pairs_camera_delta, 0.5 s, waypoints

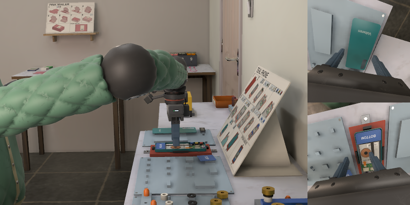R 70 119 1469, 3 98 19, -2 -19 98, 60. L 86 74 1740, 3 98 19, -1 -19 98, 84. Camera 1269, -3 -98 -19

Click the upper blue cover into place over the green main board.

R: position x=+88 y=+15 z=-64 rotation rx=-0.5 ry=-5.0 rz=-0.8 | L: position x=+0 y=+1 z=+1 rotation rx=+0.0 ry=+0.0 rz=+0.0
